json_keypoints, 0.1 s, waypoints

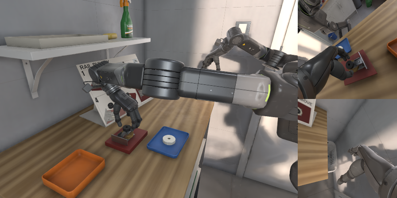R 566 -85 184, 0 0 -100, 100 0 0, 96, tips 15 -12 123, 21 106 124, 4 106 125, -13 107 122, -28 104 102. L 434 521 69, 0 -1 -100, 82 58 0, 42, tips 15 -18 124, 23 -75 125, 6 -75 125, -10 -40 66, -21 -39 60. Base. Camera -93 742 419, 79 -48 -39, -52 -86 0
{"right": {"points": [566.6, -84.7, 303.5, 508.3, -84.9, 183.7, 624.3, -84.9, 183.4], "thumb": [15.0, -12.0, 123.1], "index": [21.1, 105.6, 124.2], "middle": [4.0, 106.3, 125.3], "ring": [-12.5, 106.7, 121.6], "little": [-28.2, 104.4, 102.2]}, "left": {"points": [433.6, 522.3, 188.6, 459.6, 539.1, 68.6, 408.8, 503.2, 68.7], "thumb": [14.5, -18.0, 124.1], "index": [23.2, -75.1, 125.1], "middle": [6.5, -75.4, 125.0], "ring": [-9.8, -40.0, 65.8], "little": [-21.1, -38.9, 59.7]}, "base": [0.0, 0.0, 0.000]}

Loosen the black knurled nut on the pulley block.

{"right": {"points": [565.9, -84.1, 304.1, 507.7, -84.2, 184.2, 623.7, -84.2, 184.1]}, "left": {"points": [434.3, 521.8, 187.8, 461.3, 536.3, 67.7, 406.9, 506.1, 67.9], "thumb": [14.2, -18.0, 124.1], "ring": [-9.9, -39.9, 65.8], "little": [-20.8, -38.9, 59.7]}, "base": [0.0, -0.1, 0.000]}
